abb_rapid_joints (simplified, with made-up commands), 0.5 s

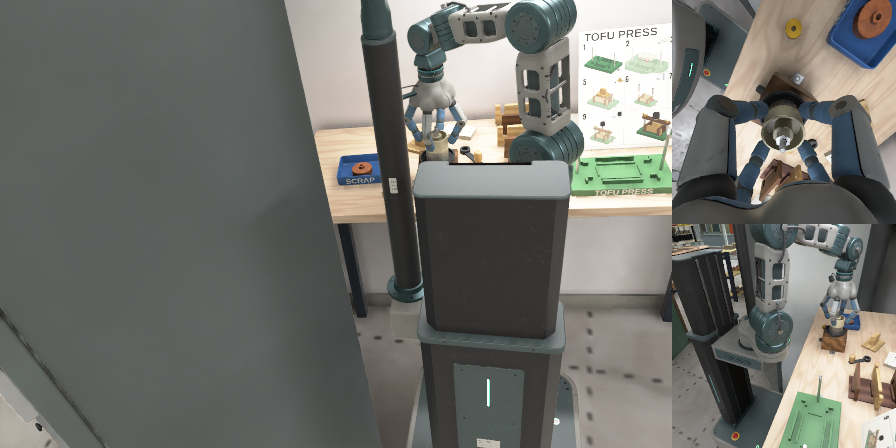R joints 36 -90 -1 114 0 68 63, 374 155 140, 0 0 -100, 99 -15 0, 63, tips 0 -40 157, 40 0 157, 0 41 157, -42 0 157. Torso joints 543. Base. Camera -867 -29 891, 73 29 -62, 24 -96 -17
MoveAbsJ [35.9,-90.3,-1.3,113.6,-0.1,67.5,63.5], v10, fine, tool0;
g_MoveTo 62.7;
Set_thumb [0.0,-40.5,157.0];
Set_index [39.7,0.0,157.1];
Set_middle [0.0,41.2,157.3];
Set_ring [-41.7,0.0,157.4];
Set_torso [542.6];
Set_base [0.0,0.0,0.0];

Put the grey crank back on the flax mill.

MoveAbsJ [35.9,-83.6,-4.7,104.9,-0.3,79.5,72.3], v150, fine, tool0;
g_MoveTo 68.1;
Set_thumb [0.0,-43.7,157.0];
Set_index [43.9,0.0,157.0];
Set_middle [0.0,43.2,157.3];
Set_ring [-43.7,0.0,157.4];
